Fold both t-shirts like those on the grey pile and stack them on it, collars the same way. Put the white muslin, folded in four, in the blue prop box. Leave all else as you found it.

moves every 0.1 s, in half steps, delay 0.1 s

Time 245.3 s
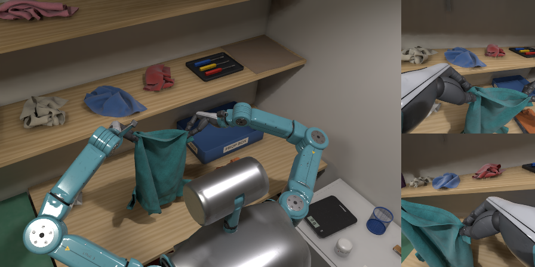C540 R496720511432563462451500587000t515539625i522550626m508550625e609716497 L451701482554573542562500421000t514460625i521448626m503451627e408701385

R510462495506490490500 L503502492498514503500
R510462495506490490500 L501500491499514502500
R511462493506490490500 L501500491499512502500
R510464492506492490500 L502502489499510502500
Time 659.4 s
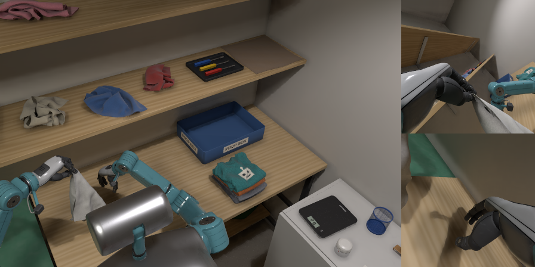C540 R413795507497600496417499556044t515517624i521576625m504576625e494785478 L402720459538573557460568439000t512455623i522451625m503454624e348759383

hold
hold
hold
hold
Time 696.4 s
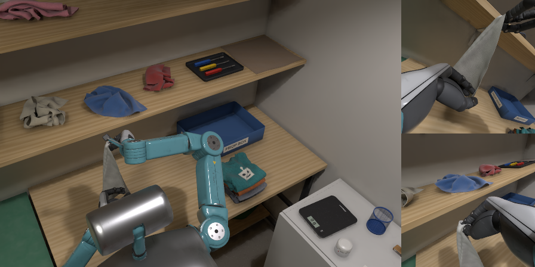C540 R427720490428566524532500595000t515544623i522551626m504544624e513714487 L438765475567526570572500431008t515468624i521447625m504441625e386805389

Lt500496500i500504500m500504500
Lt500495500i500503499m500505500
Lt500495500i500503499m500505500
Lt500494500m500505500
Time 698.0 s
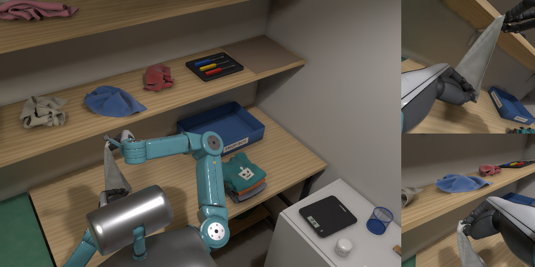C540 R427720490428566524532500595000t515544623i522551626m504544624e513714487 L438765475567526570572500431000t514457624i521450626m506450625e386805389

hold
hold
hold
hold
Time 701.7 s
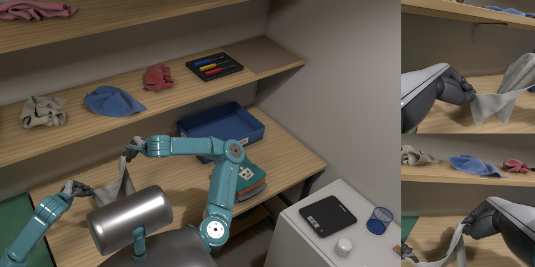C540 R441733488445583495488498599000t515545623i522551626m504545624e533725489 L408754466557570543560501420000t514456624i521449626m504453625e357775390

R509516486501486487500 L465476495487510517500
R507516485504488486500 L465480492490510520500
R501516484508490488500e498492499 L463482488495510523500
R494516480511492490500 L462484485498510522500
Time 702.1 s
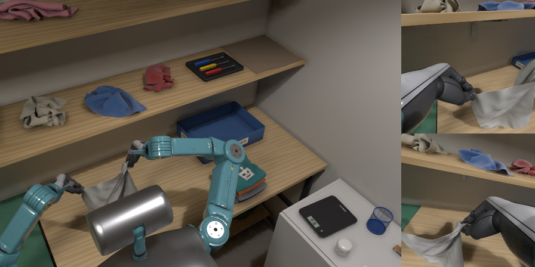C540 R443737485454588492479498598000t515546623i522551626m504544624e533725489 L400750464549581532553502415000t514456624i522449626m504453625e354765391

R489514476513492491500 L464484482500510522500
R484514476513492494500 L463486479502508520500
R482514477513492494500 L465488477502508520500
R480512475512494493500 L467488477502508520500
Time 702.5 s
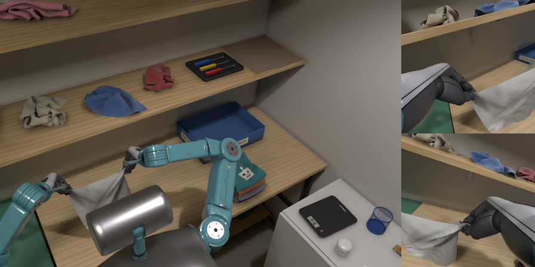C540 R441740480459591498472490596000t515546623i522551626m504544624e530723489 L392747460538588530546510412000t515457624i522449626m504455624e350761387

R477512476512494493500 L467488477502508520500m501508495
R476510475512494493500 L467490477501506517500
R476510475510494495500 L470492476501506517500
R476508478509496496500 L473494478499506516500
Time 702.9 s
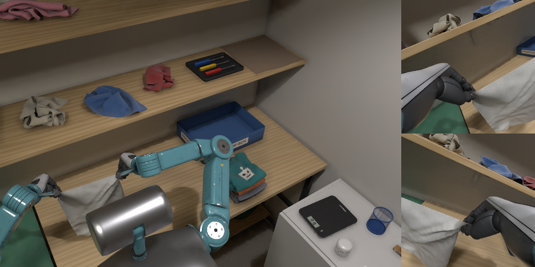C540 R436742475464593504467484593000t515546623i522551626m504544624e522721489 L384745455527592529540517410000t516456624i522448626m504457622e347758382

R479508482508496495500 L477494481499506513500
R488504490 L484496488500504507500
hold
Lm501505497
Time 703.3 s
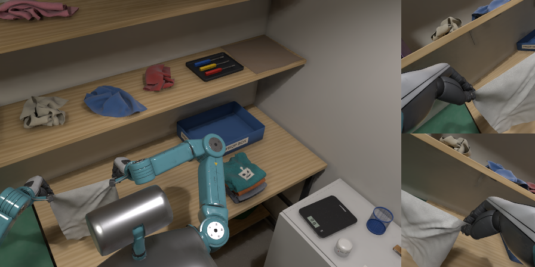C540 R433744472466594507465480592000t515546623i522551626m504544624e516719489 L380744451521594528535520408000t516456624i522448626m504457622e345757377

R500500500
hold
hold
hold
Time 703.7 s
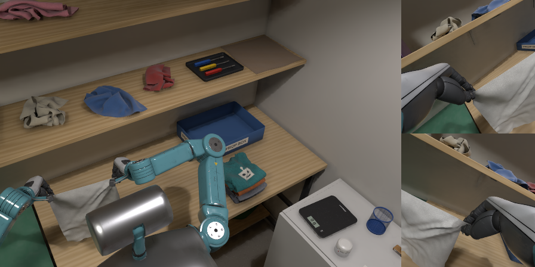C540 R433744472466594507465480592000t515546623i522551626m504544624e515719489 L380744451521594528535519408000t516455624i522448626m504457622e345757377

hold
hold
hold
hold
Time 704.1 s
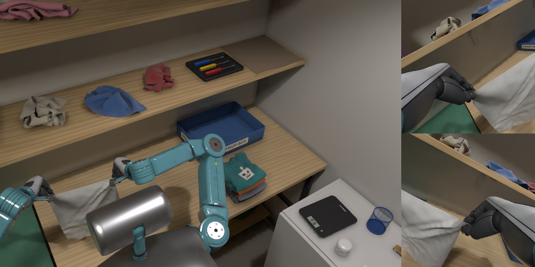C540 R433744472466594507465480592000t515546623i522551626m504544624e515719489 L380744451521594528535519408000t516455624i522448626m504457622e345757377

hold
hold
hold
hold
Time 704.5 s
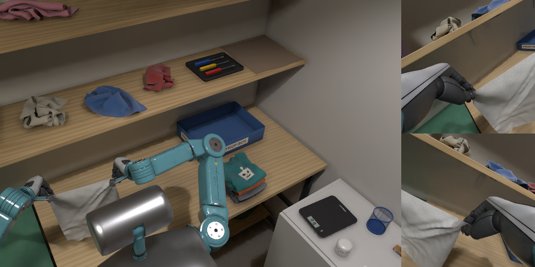C540 R433744472466594507465480592000t515546623i522551626m504544624e516719489 L380744451521594528535519408000t516455624i522448626m504457622e345757377

hold
hold
hold
hold
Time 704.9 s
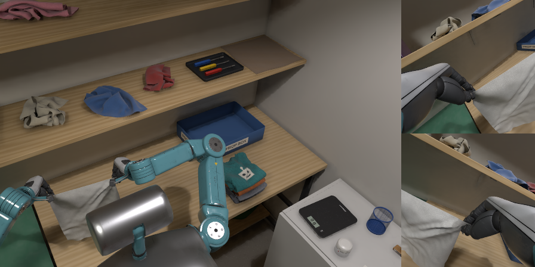C540 R433744472466594507465480592000t515546623i522551626m504544624e516719489 L380744451521594528535519408000t516455624i522448626m504457622e345757377

hold
hold
hold
hold
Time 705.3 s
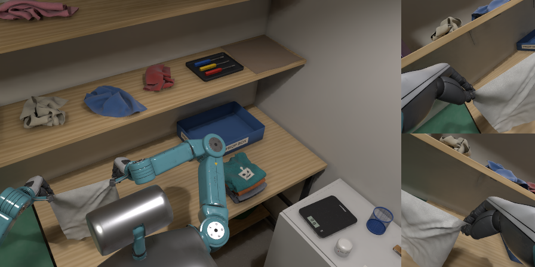C540 R433744472466594507465480592000t515546623i522551626m504544624e516719489 L380744451521594528535519408000t516455624i522448626m504457622e345757377

hold
hold
hold
hold
hold
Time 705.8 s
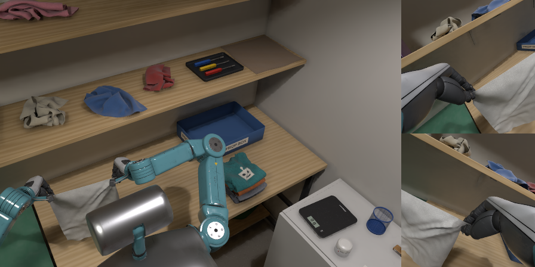C540 R433744472466594507465480592000t515546623i522551626m504544624e516719489 L380744451521594528535519408000t516455624i522448626m504457622e345757377

hold
hold
hold
hold
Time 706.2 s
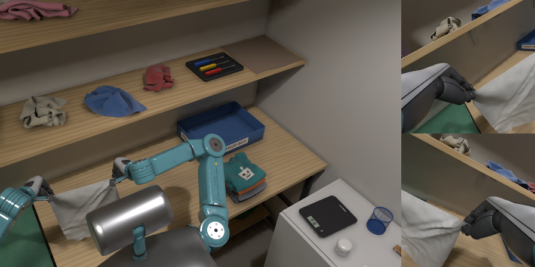C540 R433744472466594507465480592000t515546623i522551626m504544624e516719489 L380744451521594528535519408000t516455624i522448626m504457622e345757377

hold
hold
hold
hold
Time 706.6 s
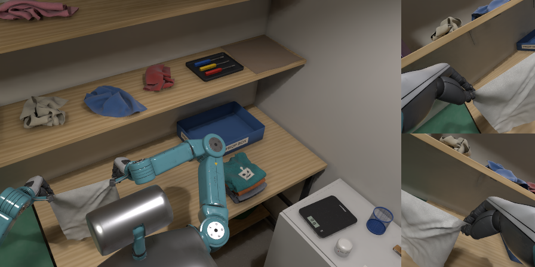C540 R433744472466594507465480592000t515546623i522551626m504544624e516719489 L380744451521594528535519408000t516455624i522448626m504457622e345757377

hold
hold
hold
hold
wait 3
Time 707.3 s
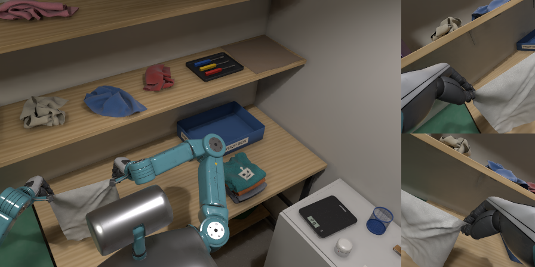C540 R433744472466594507465480592000t515546623i522551626m504544624e516719489 L380744451521594528535519408000t516455624i522448626m504457622e345757377

hold
hold
hold
hold
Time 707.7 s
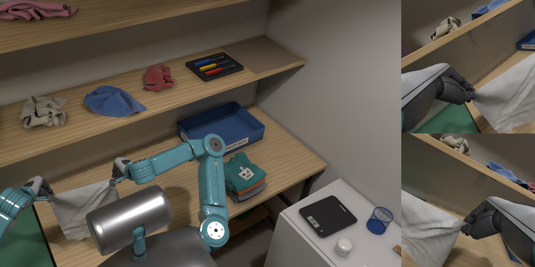C540 R433744472466594507465480592000t515546623i522551626m504544624e516719489 L380744451521594528535519408000t516455624i522448626m504457622e345757377

hold
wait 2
B499500493
B498500479
B497499462
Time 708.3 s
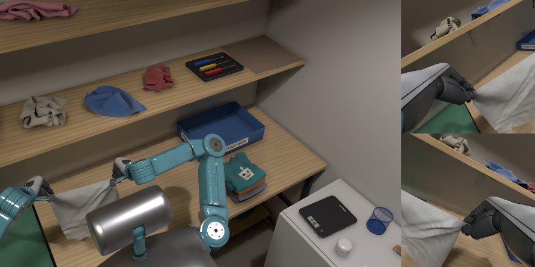C540 R434744472466594507466480592000t515546623i522551626m504544624e516719488 L380744452521594528535519408000t516455624i522448626m504457622e345757378

B497499448
B496500439
B495500436
B495500437
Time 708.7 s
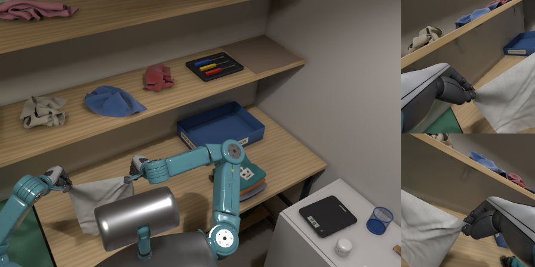C540 R450744476467594512480480596000t515545623i522551626m504543624e535719480 L395744464525594524521519404000t516455624i522448626m504457622e349757396

L500498500 B496500443
B497500454
B498499469
B499500486
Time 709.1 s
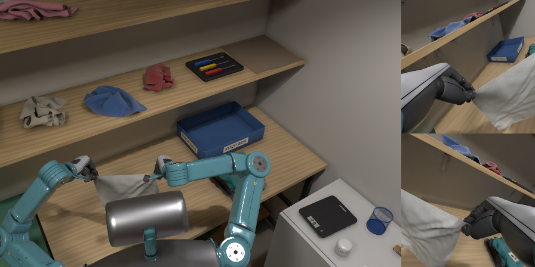C540 R471744478470594518496480598000t515545623i522552626m504543624e554719467 L414744476529594519504519402000t516455624i522448626m504457622e357756417

hold
R498500500
hold
hold
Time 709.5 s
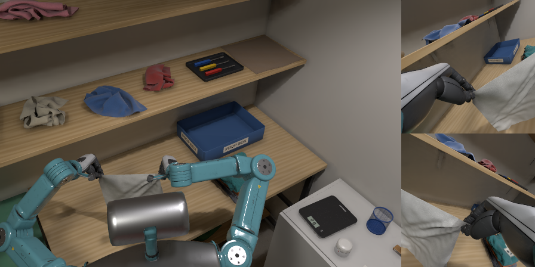C540 R473744478470594518499480598000t515545623i522552626m504543624e557719465 L416744477529594519501519402000t515454623i522448626m504457622e358757419

hold
hold
hold
hold
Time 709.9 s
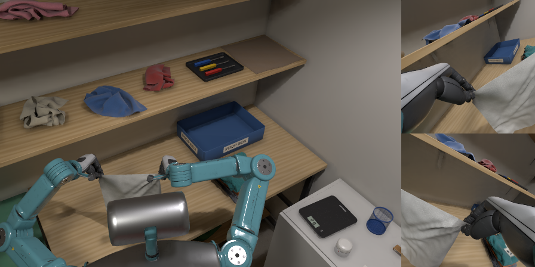C540 R473744478470594518499480598000t515545623i522552626m504543624e557719465 L416744477529594519501519402000t515454623i522448626m504457622e358757419

hold
hold
hold
hold
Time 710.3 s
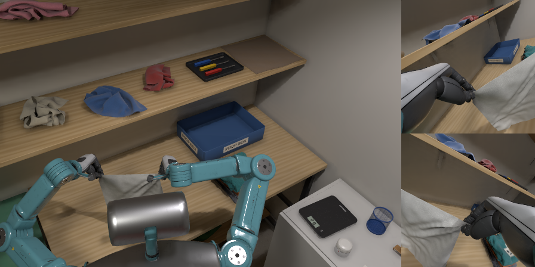C540 R473744478470594518499480598000t515545623i522552626m504543624e557719465 L416744477529594519501519402000t515454623i522448626m504457622e358757419

hold
hold
hold
hold
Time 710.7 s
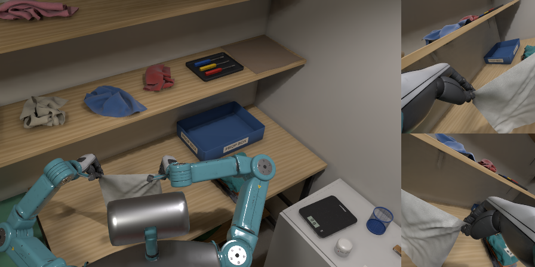C540 R473744478470594518499480598000t515545623i522552626m504543624e557719465 L416744477529594519501519402000t515454623i522448626m504457622e358757419

hold
hold
hold
hold
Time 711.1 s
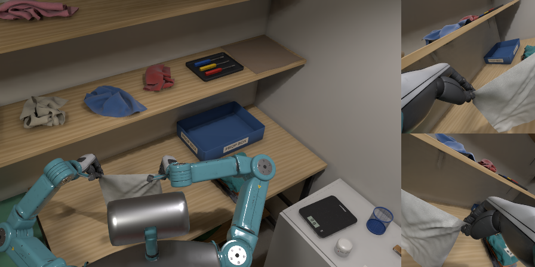C540 R473744478470594518499480598000t515545623i522552626m504543624e557719465 L416744477529594519501519402000t515454623i522448626m504457622e358757419

hold
hold
hold
hold
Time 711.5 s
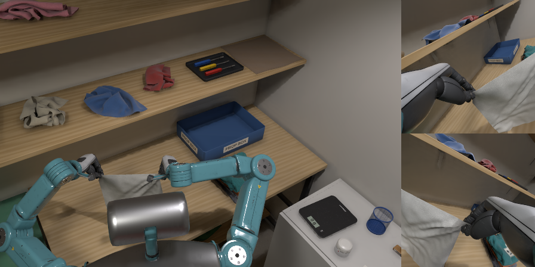C540 R473744478470594518499480598000t515545623i522552626m504543624e557719465 L416744477529594519501519402000t515454623i522448626m504457622e358757419

hold
hold
hold
hold
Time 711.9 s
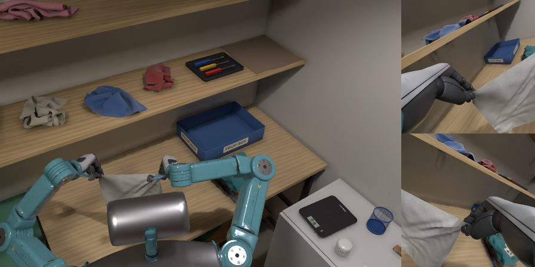C540 R473744478470594518499480598000t515545623i522552626m504543624e557719465 L416744477529594519501519402000t515454623i522448626m504457622e358757419

hold
hold
hold
hold
